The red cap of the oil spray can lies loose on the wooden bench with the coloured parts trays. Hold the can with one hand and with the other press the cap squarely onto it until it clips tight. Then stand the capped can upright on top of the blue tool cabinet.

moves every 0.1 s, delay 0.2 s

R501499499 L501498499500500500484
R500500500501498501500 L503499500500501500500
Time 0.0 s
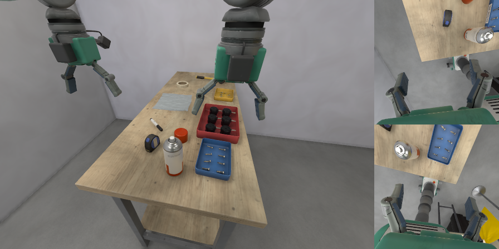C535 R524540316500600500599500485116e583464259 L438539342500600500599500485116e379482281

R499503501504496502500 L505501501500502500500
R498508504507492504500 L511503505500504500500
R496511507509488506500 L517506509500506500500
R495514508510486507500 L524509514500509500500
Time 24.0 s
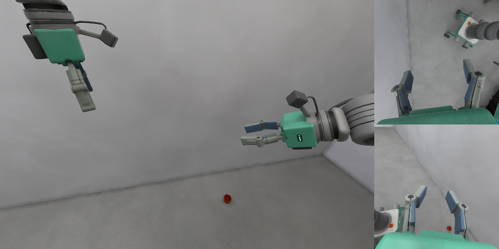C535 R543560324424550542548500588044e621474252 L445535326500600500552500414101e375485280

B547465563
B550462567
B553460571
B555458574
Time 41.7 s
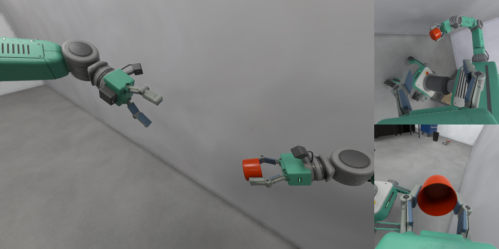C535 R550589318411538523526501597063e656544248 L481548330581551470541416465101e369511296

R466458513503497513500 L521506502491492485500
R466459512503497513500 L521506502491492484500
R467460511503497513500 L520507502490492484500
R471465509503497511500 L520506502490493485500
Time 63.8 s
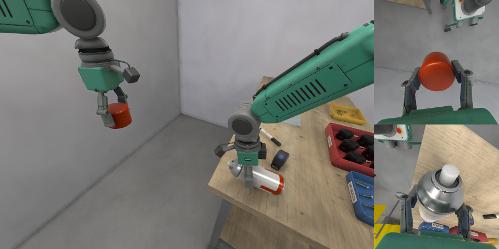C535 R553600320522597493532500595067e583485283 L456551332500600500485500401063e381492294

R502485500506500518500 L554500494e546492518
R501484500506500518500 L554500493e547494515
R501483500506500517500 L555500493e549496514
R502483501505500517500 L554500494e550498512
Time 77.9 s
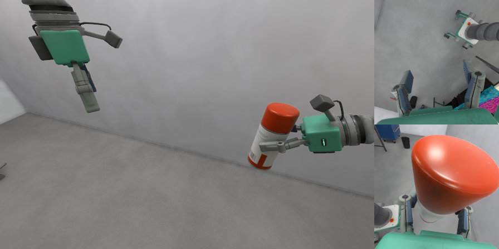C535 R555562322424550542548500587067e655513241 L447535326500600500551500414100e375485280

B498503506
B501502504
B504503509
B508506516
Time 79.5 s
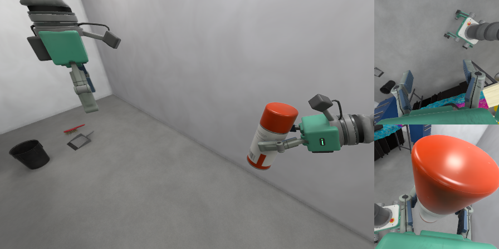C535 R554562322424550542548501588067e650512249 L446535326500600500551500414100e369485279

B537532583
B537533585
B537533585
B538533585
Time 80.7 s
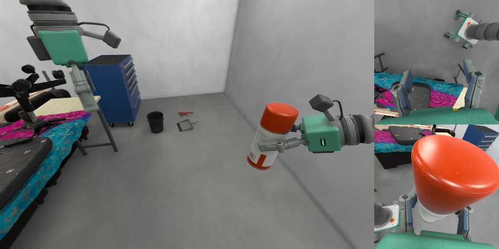C535 R554562322424550542548501588067e653512242 L446535326500600500551500414100e374485280

B526522559
B524520554
B521518547
B518515540
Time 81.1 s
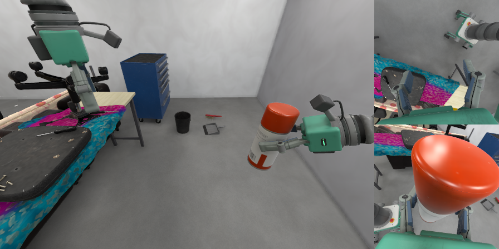C535 R554562322424550542548501588067e654513241 L446535326500600500551500414100e374485280

B515512534
B513509527
R502497497 B509507520
B506504512
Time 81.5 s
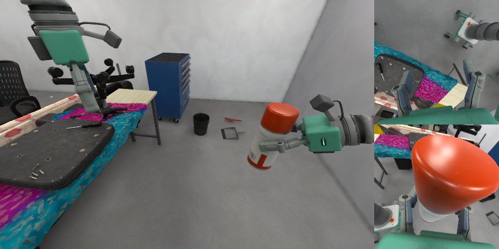C535 R555562322424550542548501587067e654512241 L446535326500600500551500414100e375485280

hold
hold
hold
B501500501
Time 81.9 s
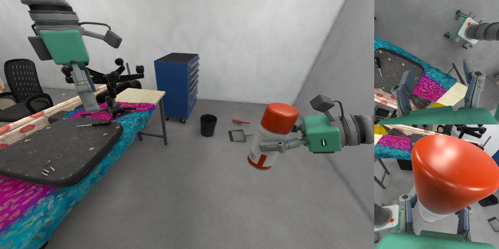C535 R555562322424550542548500587067e655513241 L447535326500600500551500414100e375485280

B503499502
B507497503
B510495504
B514494506
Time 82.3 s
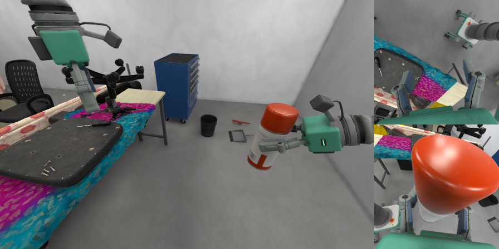C535 R554562322424550542548500587067e654512242 L446535326500600500551500414100e374485281

B517492507
B520490509
B523488510
B527487512
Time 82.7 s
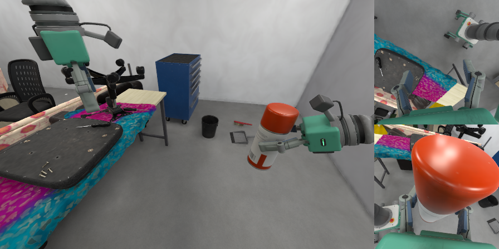C535 R555562322424550542549500587067e655512243 L446535326500600500551500414100e375485281

B530486513
B533485515
B536483516
B540482518
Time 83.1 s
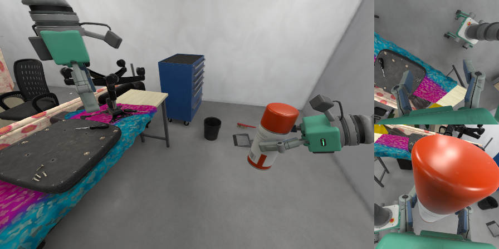C535 R554562322424550542549500587067e654512242 L446535326500600500551500414100e375485281

B542481519
B545480520
B547478521
B550477522
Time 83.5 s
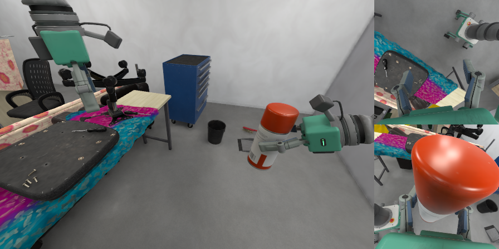C535 R554562322424550542549500587067e654512242 L446535326500600500551500414100e374485281

B553476523
B555475524
B557474525
B559473526
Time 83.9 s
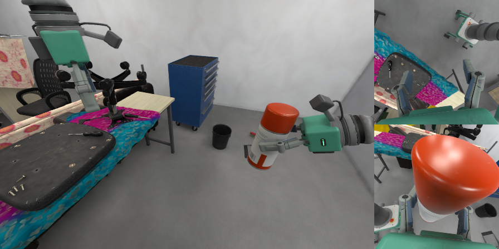C535 R554562322424550542549500587067e654513242 L446535326500600500551500414100e374485281

B561472527
B562472528
B564471529
B566470529
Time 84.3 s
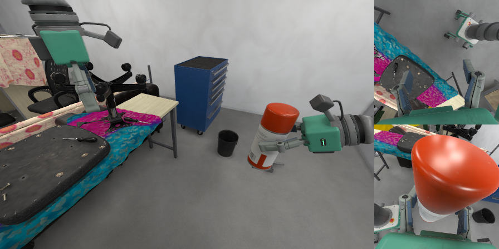C535 R554562322424550542548500587067e654512242 L446535326500600500551500414100e374485281

B567470529
B568470530
B568469531
B569469531
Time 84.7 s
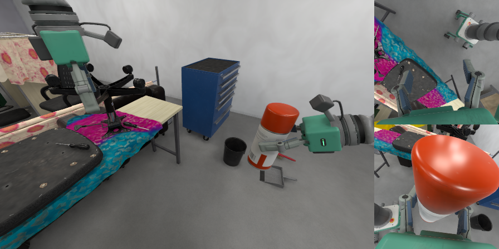C535 R554562322424550542548500587067e653512242 L446535326500600500551500414100e374485281

B570469531
B571468531
B571468531
B570468531
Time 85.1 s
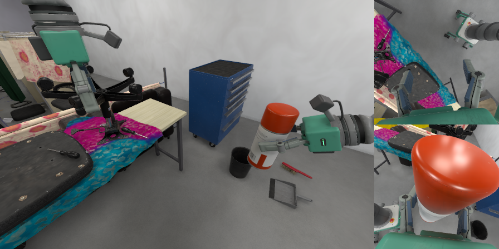C535 R554562322424550542548501587067e653513242 L446535326500600500551500414100e374485281

B571468531
B570469531
B570469531
B569469531
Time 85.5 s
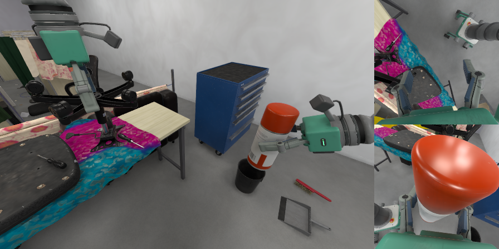C535 R554562322424550542548501587067e653512242 L446535326500600500551500414100e374485281

B568470530
B567470530
B566470529
B564471528
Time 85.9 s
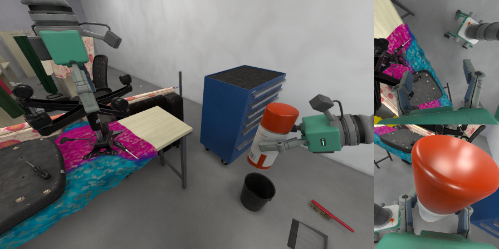C535 R554562322424550542548501587067e653512242 L446535326500600500551500414101e374485280

B563472528
B561472528
B560472527
B558474525
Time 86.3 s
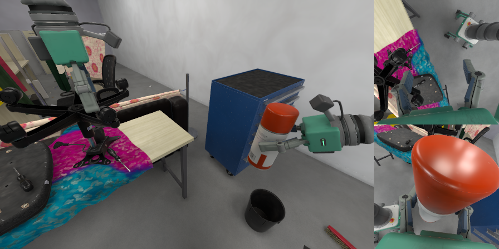C535 R554562322424550542548501587067e653512241 L446535326500600500551500414101e374485280

B556475524
B553476523
B550477523
B548478522
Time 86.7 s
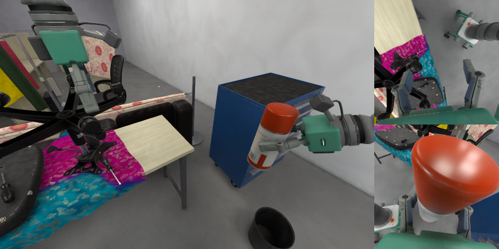C535 R554562322424550542548501587067e653512241 L446535326500600500551500414100e373485280

B546479520
B543480519
B540481518
B537482517
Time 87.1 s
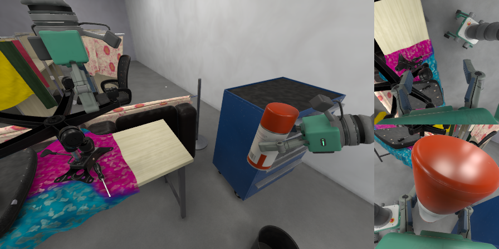C535 R554562322424550542548501587067e653512241 L446535326500600500551500414100e374485280

B535484515
B531486514
B528487513
B525488511
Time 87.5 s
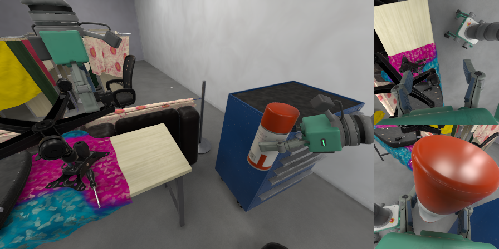C535 R554562322424550542548501587067e653512241 L446535326500600500551500414100e374485280

B521490509
B518492508
B515493507
B511495505
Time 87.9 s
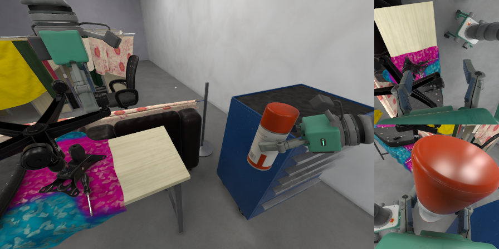C535 R554562322424550542548501587067e653512241 L446535326500600500551500414100e374485280

B507496503
B504498502
hold
hold
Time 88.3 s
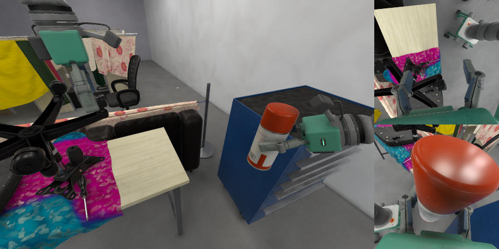C535 R554562322424550542548501588067e653512241 L446535326500600500551500414100e374485280

R503497503500501500500
R511497509500503500500
R522498519500506500500
R531498526500509500500
